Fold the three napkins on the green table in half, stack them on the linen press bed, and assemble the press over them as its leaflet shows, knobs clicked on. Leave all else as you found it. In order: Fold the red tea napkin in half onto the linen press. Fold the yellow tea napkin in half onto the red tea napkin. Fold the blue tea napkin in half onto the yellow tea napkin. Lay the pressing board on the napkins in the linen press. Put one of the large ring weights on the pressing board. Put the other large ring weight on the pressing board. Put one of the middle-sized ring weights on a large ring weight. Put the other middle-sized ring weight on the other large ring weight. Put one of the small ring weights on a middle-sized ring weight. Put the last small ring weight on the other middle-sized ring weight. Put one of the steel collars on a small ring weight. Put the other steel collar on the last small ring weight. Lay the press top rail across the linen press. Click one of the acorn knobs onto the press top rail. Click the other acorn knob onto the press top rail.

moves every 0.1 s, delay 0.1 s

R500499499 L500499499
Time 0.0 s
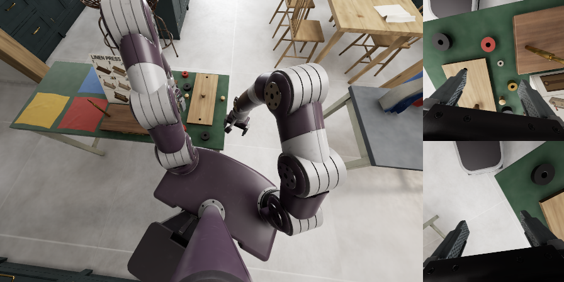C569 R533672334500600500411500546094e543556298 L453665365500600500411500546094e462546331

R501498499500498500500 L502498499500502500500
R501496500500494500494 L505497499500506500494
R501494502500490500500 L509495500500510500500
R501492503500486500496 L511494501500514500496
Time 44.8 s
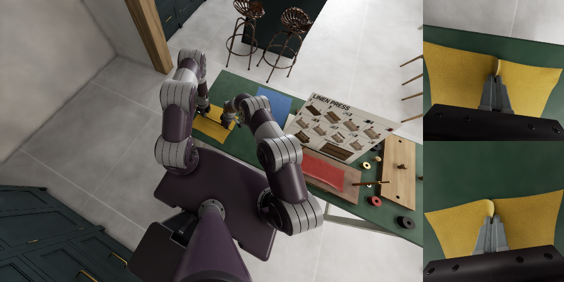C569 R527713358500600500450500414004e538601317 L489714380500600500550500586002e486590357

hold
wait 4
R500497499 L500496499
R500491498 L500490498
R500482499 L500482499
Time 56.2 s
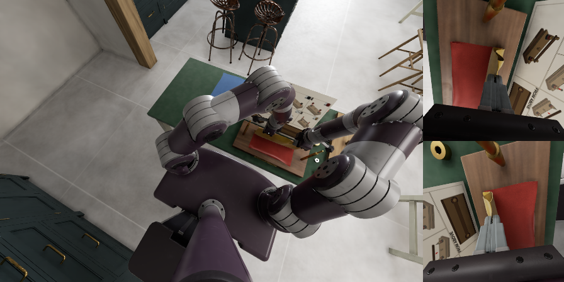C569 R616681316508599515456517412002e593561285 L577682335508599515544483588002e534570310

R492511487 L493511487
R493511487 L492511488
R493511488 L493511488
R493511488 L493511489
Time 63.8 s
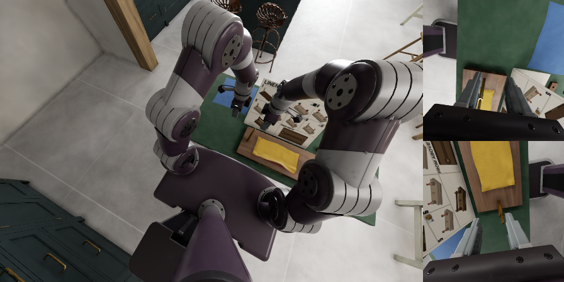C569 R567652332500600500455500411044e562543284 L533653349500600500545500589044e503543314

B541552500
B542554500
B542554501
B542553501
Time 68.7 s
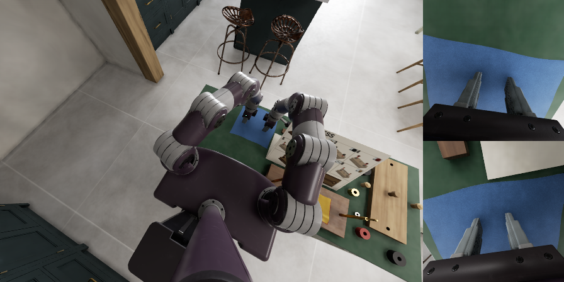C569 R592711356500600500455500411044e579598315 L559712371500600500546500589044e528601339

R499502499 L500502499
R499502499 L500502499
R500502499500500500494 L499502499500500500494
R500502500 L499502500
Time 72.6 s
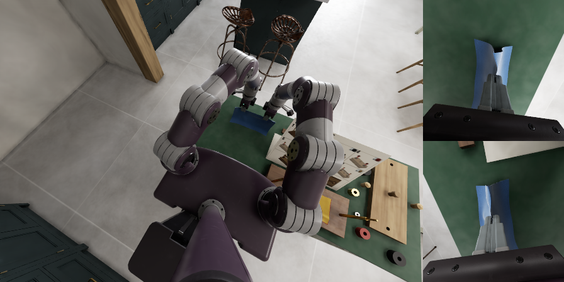C569 R584687361500600500455499411002e573581313 L551688375501600500545499589002e521580339

R491473501 L490473501
R492474497 L491473498
R491474494 L492474494
R490478488 L490479488
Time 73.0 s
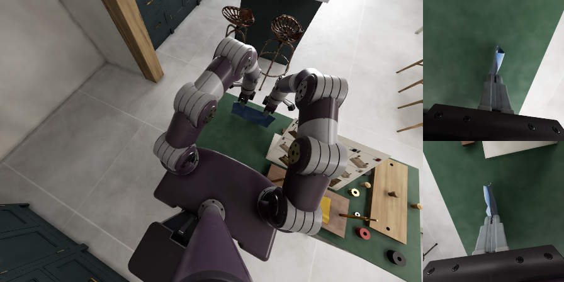C569 R580676361499600500455500411002e570573310 L547677376501600500545499589002e516571337

R489482483 L488483483
R488489478 L487489479
R487492476 L487492476
R487494475 L487495475
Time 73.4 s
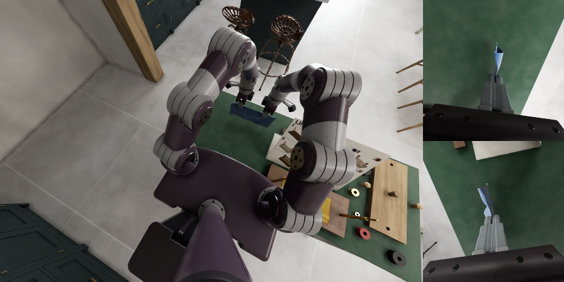C569 R575670354499600500455500411002e568565306 L542671369501600501545499589002e513562333

R487495475 L487495475
R487496474 L487496475
R487495475 L487495476
R487495475 L487495476
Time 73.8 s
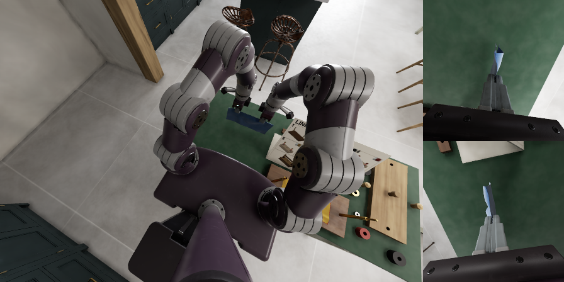C569 R570668344499600500455500411002e565558300 L537669359501600501545499589002e510556327

R487495475 L487495475
R487495475 L487496475
R487495476 L488496477
R490496480 L490496481
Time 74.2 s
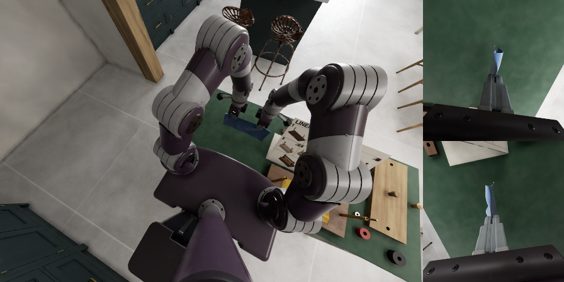C569 R564666334500600500455500411002e562553295 L532667349500600501545499589002e507551322

R493496486 L493497486
R496498492 L496498492
hold
hold
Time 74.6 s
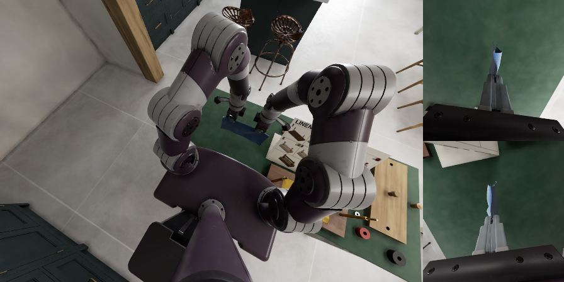C569 R562665329499600499455499411002e560550292 L529667344500600500545500589002e506548319

hold
hold
hold
R500499499
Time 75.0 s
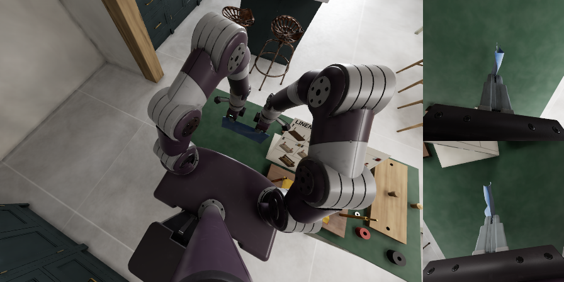C569 R562665329499600499455499411002e560550292 L529667344500600500545500589002e506548319

hold
hold
hold
hold
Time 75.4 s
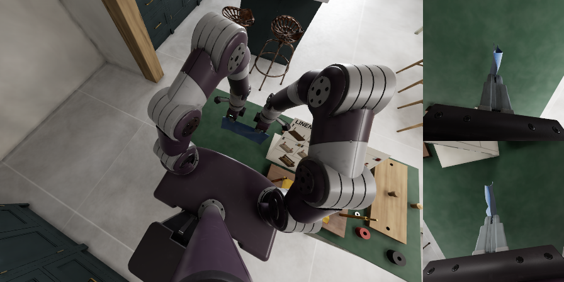C569 R562665329499600499455499411002e560550292 L529667344500600500545500589002e506548319

hold
hold
hold
hold
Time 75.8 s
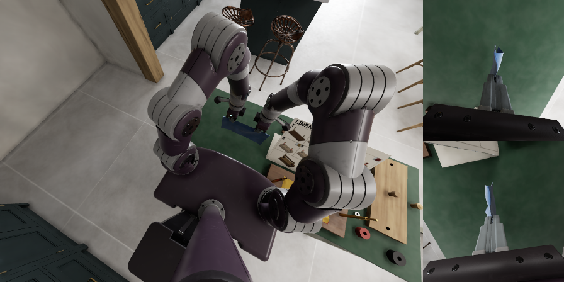C569 R562665329499600499455499411002e560550292 L529667344500600500545500589002e506548319

hold
hold
hold
hold
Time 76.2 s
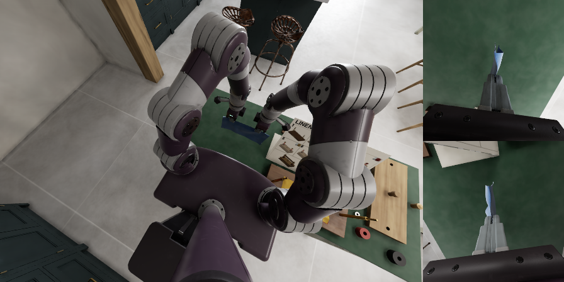C569 R562665329499600499455499411002e560550292 L529667344500600500545500589002e506548319

B493498500
B481494500
B467490499
B456486499
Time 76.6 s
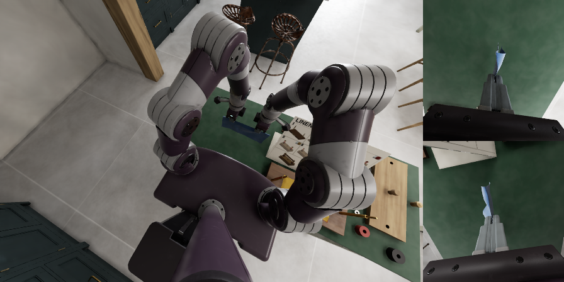C569 R561666328499600499455498411002e560550290 L529667343500600499545500589002e505548318

B447483498
B441481498
B439481498
B441482499
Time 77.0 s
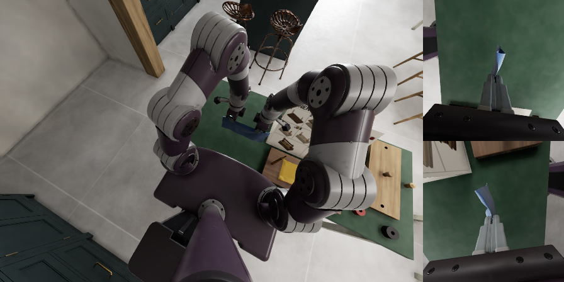C569 R562665329499600499455499411002e560550295 L529666344500600500545500589002e506548322

B446484499
B454486499
B466489499
B478493499
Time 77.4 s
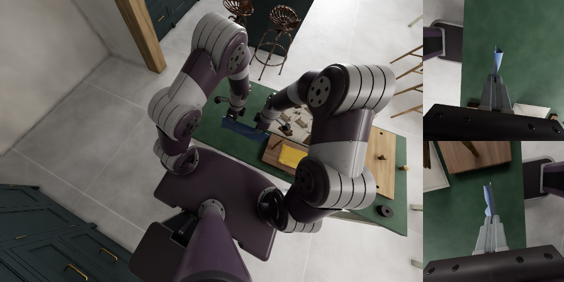C568 R562665330499600500455499411002e561550295 L530666345500600501545499589002e507548322

B492496500
B499493500
B501484500
B500473500
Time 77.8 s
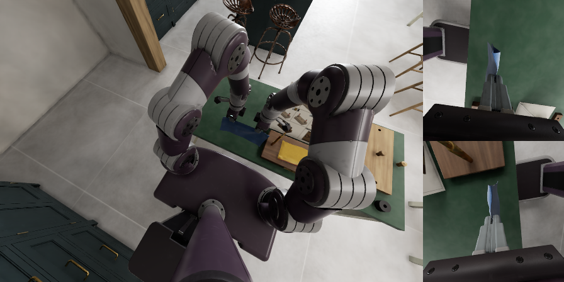C569 R562665329500600499455499411002e561550292 L530667344501600500545500589002e506548319

B500463500
B499453500
B499446500
B499439501
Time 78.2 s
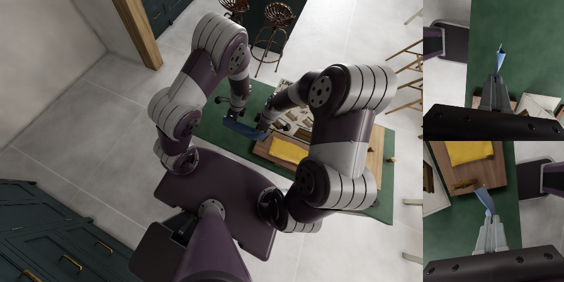C569 R562665329499600499455499411002e558550293 L530666344500600500545500589002e504548320

B499435501
B499430500
B499429500
B499429500
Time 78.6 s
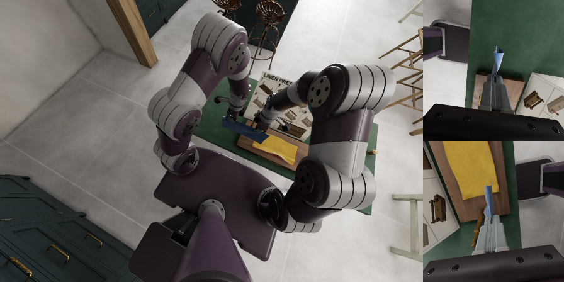C569 R562665329499600499455499411002e557550293 L530667344500600500545500589002e503548320

B499431500
B500433500
B500439501
B499445501
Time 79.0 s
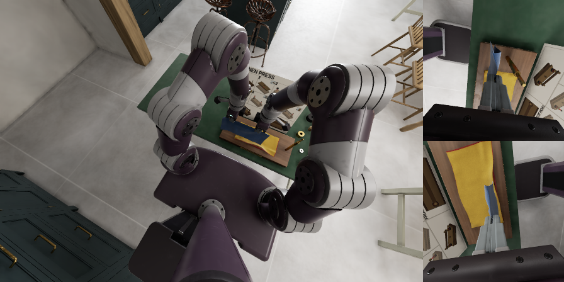C569 R562665329499600499455499411002e557550294 L529666345500600500545500589002e502548321

B499453500
B500461500
R497499500500500499500 B500472500
B500482500
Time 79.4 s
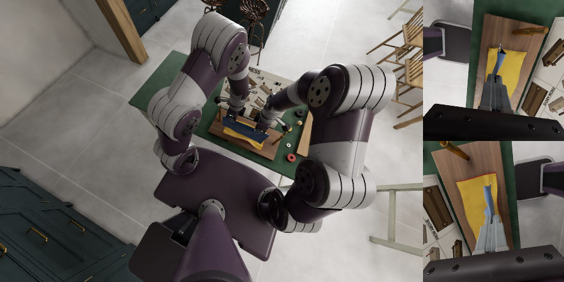C569 R561665330499600500455499411002e557550293 L529666345500600500545500589002e503548320

B500492500
hold
hold
hold
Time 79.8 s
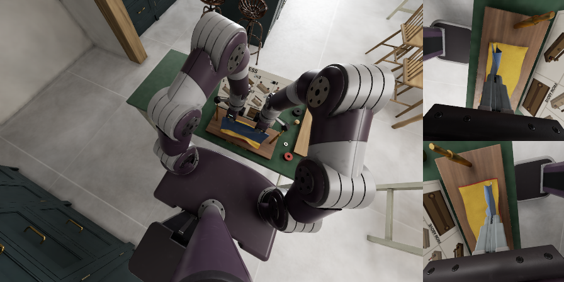C569 R561665329500600499455499411002e559550292 L529667345500600500545500589002e505548319

R501499498
hold
hold
hold
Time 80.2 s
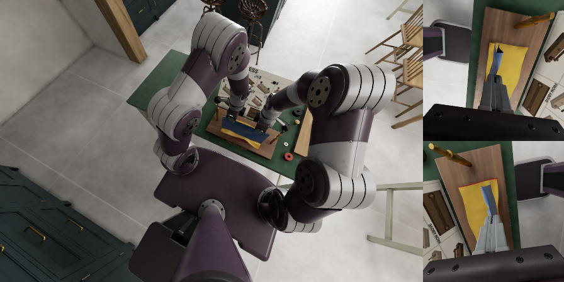C569 R562665329500600499455499411002e560550292 L529667345500600500545500589002e506548319

hold
hold
hold
hold
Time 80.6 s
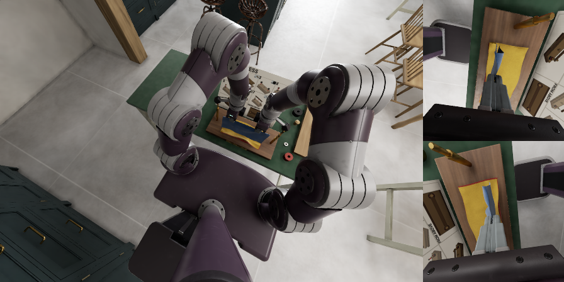C569 R562665329500600499455499411002e560550292 L529667344500600500545500589002e506548319

hold
hold
hold
hold
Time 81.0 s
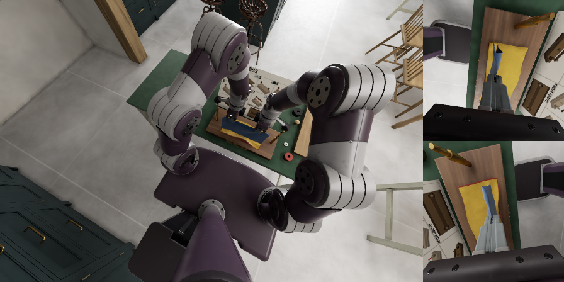C569 R562665329500600499455499411002e560550292 L529667344500600500545500589002e506548319

hold
hold
hold
R503500505501500499500 L503499505501500500500
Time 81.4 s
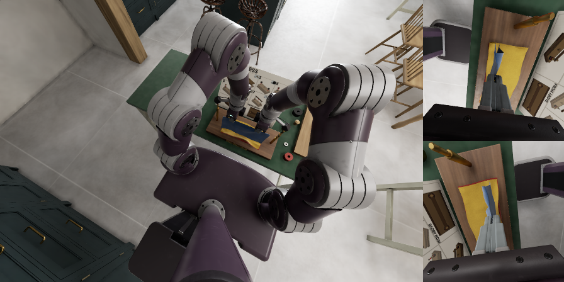C569 R562665329500600499455499411002e560550292 L529667344500600500545500589002e506548319

R506500512502500499500 L506500512502500499500
R509500519504500499500 L509501519503500498500
R511501523505500498500 L511501523504500498500
R512501525505500497500 L512500526505500498500
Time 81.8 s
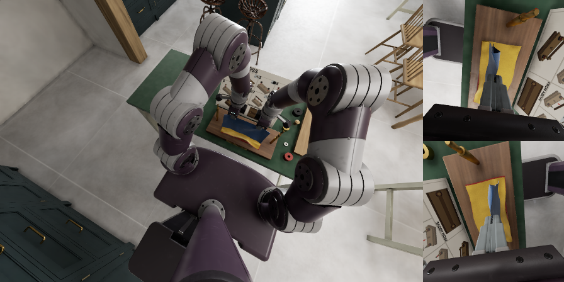C569 R565666335501600503455503411002e561551293 L532667350502600503545497589002e507550321

R513500526505500497500 L512500526505500498500
R513500526505500497500 L512500525505500497500
R512501525505500498500 L513500525505500497500
R512501525505500497500 L513500526505500498500
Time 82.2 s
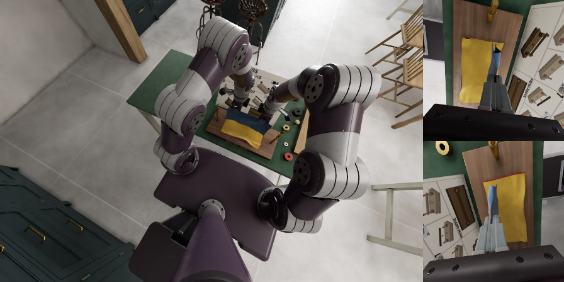C569 R570666346505600509455510411002e563555297 L538668361505599509545490589002e508553325

R512500525505500497500 L512500525505500498500
R510500520504500498500 L509500519504500498500
R507500513504500499500 L506500513503500498500
R502502504 L502502504
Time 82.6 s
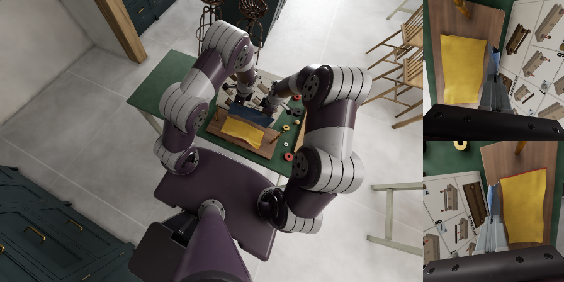C569 R575667355507599514455516412002e564559300 L542668371508599514545484588002e510557328

R498505497 L499505497
R496510492 L497509492501500500500
R496512490 L495512490
R495512489 L495513489
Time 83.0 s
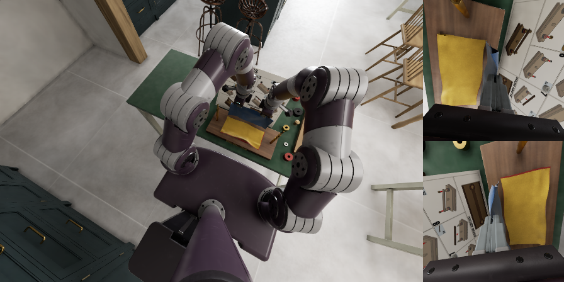C569 R574670355508598516455517412002e564560301 L542671370508598515544483588002e511558329

R494512488 L495512489
R494511487 L494510487
R493509487 L493509486
R493509485 L493509486
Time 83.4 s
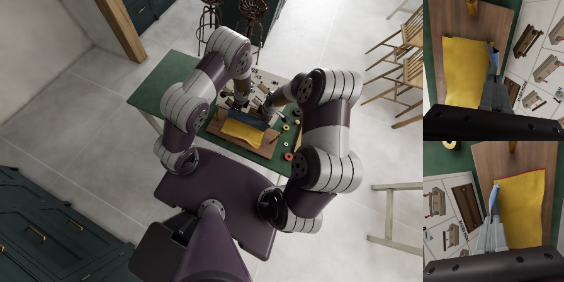C569 R572675350508598516455517412002e563561302 L540676365508598516544482588002e511560329

R493509485 L492510485
R493509485 L493509486
R493509486 L494509486
R493509487 L494510486
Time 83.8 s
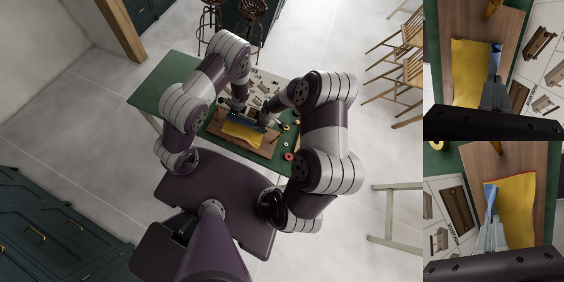C569 R569679344508598516455518412002e562562301 L537680360508598515544483588002e512561328

R493510486 L493510487
R494511487 L493510487
R494511487 L494511487
R494511487 L494512488
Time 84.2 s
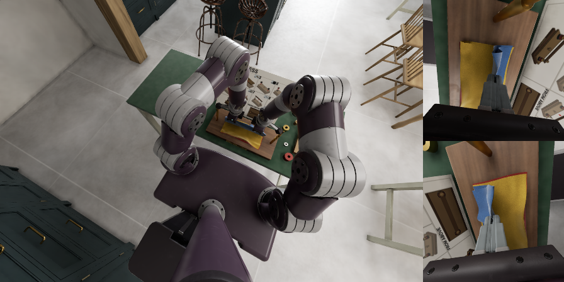C569 R567684339508598516455518412002e560564301 L534685355508598515544483588002e512563326

R494511488 L494512488
R494512488 L494512488
R495513489 L495512489
R495513489500499500500 L495512489
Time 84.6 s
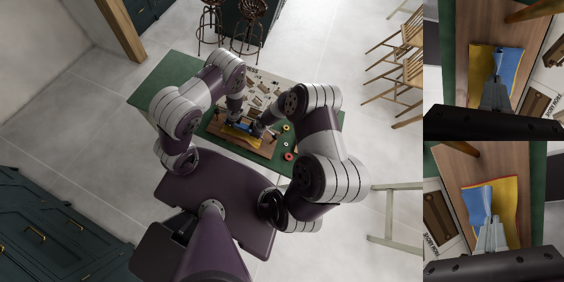C569 R564689335508598516455517412002e559568299 L532691350508598515544483588002e510568323

R495512489 L495512489
R495512489 L494513489
R495513489 L495513490
R495514490 L496513490
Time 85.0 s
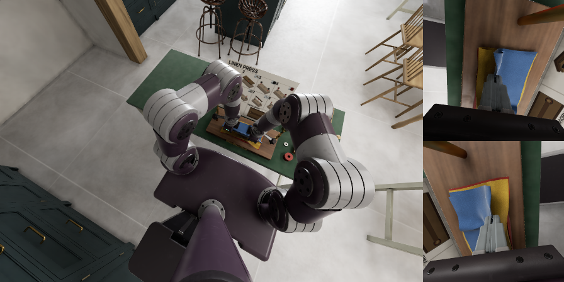C569 R562695331508598515456517412002e558573297 L530696346508599515544483588002e508574320

R496513491 L496513491
R497510492 L496511493
R498507494 L497508495
R499503497
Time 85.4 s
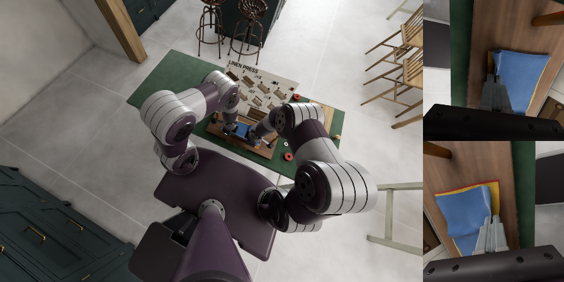C569 R561700328508598515456517412002e556579294 L528702343508599515544483588002e507579317

hold
hold
hold
R500499499500500500521 L499499499500499500521
hold
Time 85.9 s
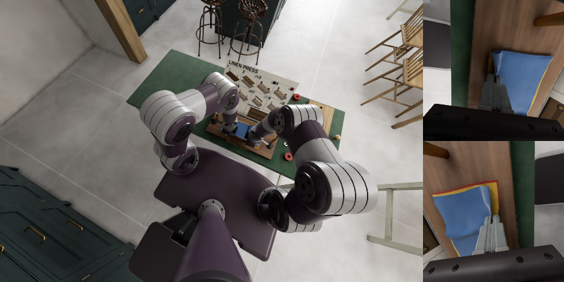C569 R561701327508598516456517412002e556580294 L528702343508599515544483588002e506580317

hold
hold
hold
hold
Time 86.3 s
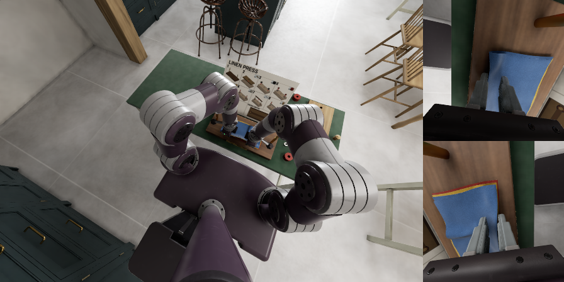C569 R561701327508599515456517412023e556580294 L528702343508599515544483588023e506580317

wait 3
R499500499
R499494499500500500505 L500494498500500500505
R499483498 L499483497
R499470497500500500509 L498470497501500500510
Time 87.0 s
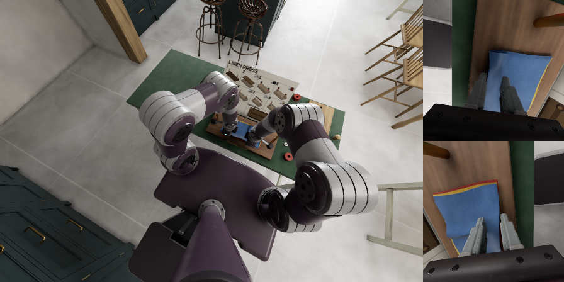C569 R560700327508599515456517412028e556579293 L528701342508599515544483588028e506579316

R500459496 L497459496
R502453496499500500506 L495453497499501501509
R506453496496501501500 L492454498496500502500
R509454497494501502506 L489454501493500503509
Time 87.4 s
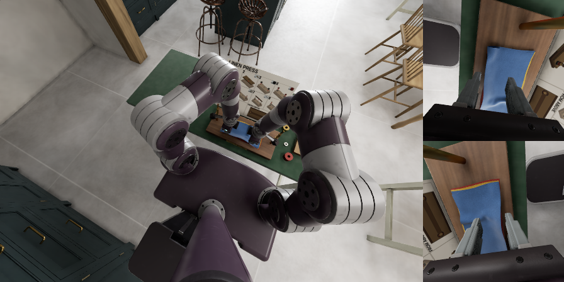C569 R561682326508599515456517412043e557564292 L527683342508599515544483588046e505564315

R511455498493500503500e511462492 L487455502493500504500e496454509
R513455497492500504506 L484454502492500505509
R514456495492500504500 L482454500492500504500
R522461495493499503503 L476458502493500503506
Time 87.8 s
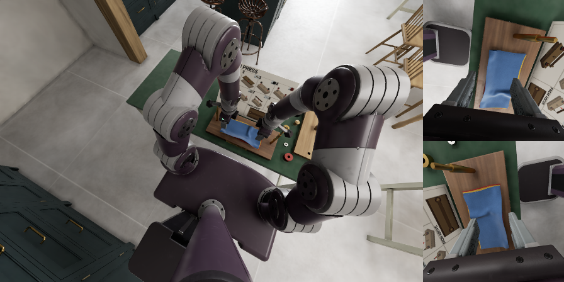C569 R566664324503600505455506411055e560548288 L521665342503600506544494589064e502545317

R533472497496498502500 L470467506496500503500
R542483498498498501500 L466476510498500502503
R548493498498497500500 L462483511
R550499497499497500500 L460488511499500501504
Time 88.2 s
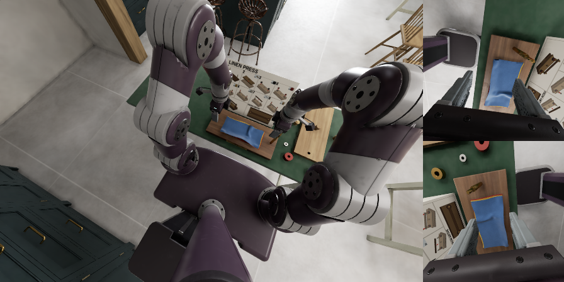C569 R580654324500600501457501410058e567542282 L509652346501600501545499590073e490537312

R551501497500497499500 L459490511
R550502497500497499504 L460490510500500501504
R549502496500497499500 L460490510
R550502496500497499500 L459491511501500502504
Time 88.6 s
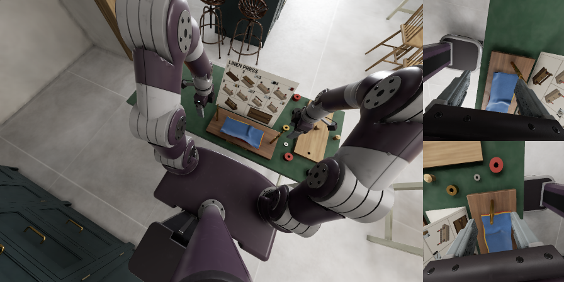C569 R600654323499600500462500408062e578544282 L493648351501600500545499590081e481535311

R551502497500497499500 L459491511
R551502497500496499500 L459490511500500501504
R551502497500496499500 L459490511500500501500
R550502497500497499503 L459491511500500501503
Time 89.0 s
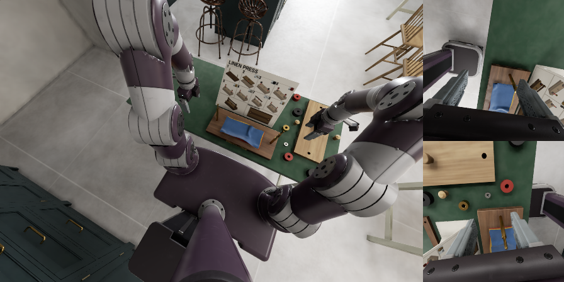C569 R621655322499600500466500406062e589549283 L476644356501600500545499590089e475534310

R550502497500497499500 L459491510
R546502497500497498500 L463491510
R535501497 L471493507
R523500498501499499500 L481496504
